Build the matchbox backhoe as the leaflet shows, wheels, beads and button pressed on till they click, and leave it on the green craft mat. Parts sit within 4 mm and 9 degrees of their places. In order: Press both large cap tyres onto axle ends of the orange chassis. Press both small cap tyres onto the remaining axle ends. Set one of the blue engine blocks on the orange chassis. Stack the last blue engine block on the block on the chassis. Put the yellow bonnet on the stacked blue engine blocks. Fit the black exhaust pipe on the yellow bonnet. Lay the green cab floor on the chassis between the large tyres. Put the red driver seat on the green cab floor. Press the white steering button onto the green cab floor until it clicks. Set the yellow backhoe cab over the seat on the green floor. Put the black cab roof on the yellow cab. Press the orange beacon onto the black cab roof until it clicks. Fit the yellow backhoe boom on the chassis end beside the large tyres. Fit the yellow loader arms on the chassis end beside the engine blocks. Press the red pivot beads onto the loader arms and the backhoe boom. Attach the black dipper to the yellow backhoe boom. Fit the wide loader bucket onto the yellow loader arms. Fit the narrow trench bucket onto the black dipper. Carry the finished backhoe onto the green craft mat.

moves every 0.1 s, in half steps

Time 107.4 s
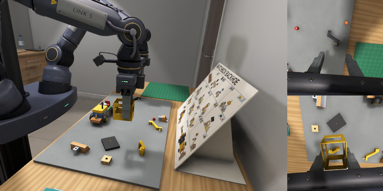C521 R490565366501600499516500599043e416485348 L499569470500600500521500598050e434474496

R451494591502588501500
R447498596502594501500
R447498596500594500500
R448498594500592500500
R449498592500592500500
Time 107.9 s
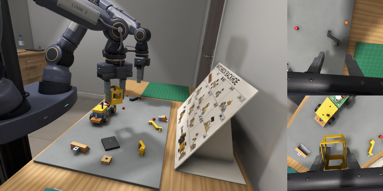C521 R477565389500600499581500559043e411476360 L499569470500600500521500598050e434475496

R451500587500586500500
R456502578501576498500
R460512573503566499500
R461524569502556501500
R466540562500544500500
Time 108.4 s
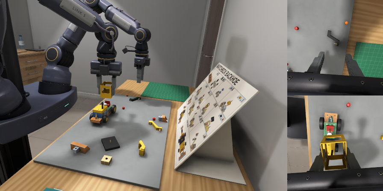C521 R465569412500600499600500491043e408472373 L499569470500600500521500598050e434475496

R471546551500534500500e519506532
R482536528500520500500
R493522508
R498508499
hold
